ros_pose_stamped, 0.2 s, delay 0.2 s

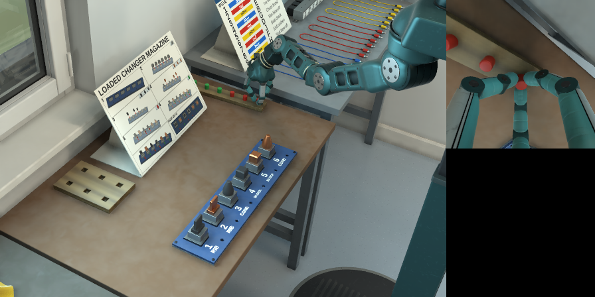R 604 -281 35, 0 0 -100, -99 -15 0, 10, tips 0 -13 151, 12 7 151, -12 7 151. Base. Camera -172 1343 1264, 38 -68 -63, -85 -52 5
pose: {position: {x: 0.6040, y: -0.2810, z: 0.0352}, orientation: {x: -0.760, y: 0.650, z: -0.002, w: 0.001}}
gripper: {position: 0.0101}
thumb: {thumb_x: 0.0000, thumb_y: -0.0128, thumb_z: 0.1509}
index: {index_x: 0.0120, index_y: 0.0069, index_z: 0.1512}
middle: {middle_x: -0.0117, middle_y: 0.0067, middle_z: 0.1508}
base: {forward: 0.0000, left: 0.0000, turn_left: 0.000}

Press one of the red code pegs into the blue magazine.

pose: {position: {x: 0.6027, y: -0.2772, z: 0.0584}, orientation: {x: -0.762, y: 0.647, z: 0.003, w: 0.000}}
gripper: {position: 0.0000}
thumb: {thumb_x: 0.0000, thumb_y: -0.0011, thumb_z: 0.1442}
index: {index_x: -0.0055, index_y: -0.0032, index_z: 0.1401}
middle: {middle_x: 0.0047, middle_y: -0.0029, middle_z: 0.1414}
